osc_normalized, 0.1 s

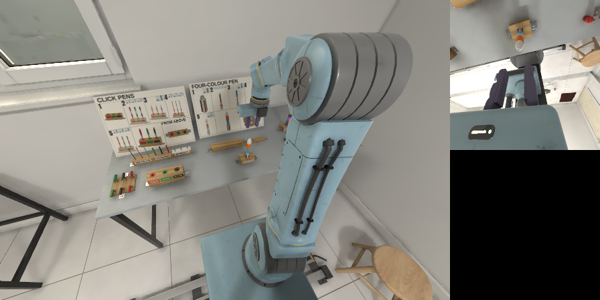R 461 -99 233, 0 0 -100, -3 -100 0, 29. Camera 16 162 610, 65 -19 -73, -28 -96 0

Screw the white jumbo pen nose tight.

done
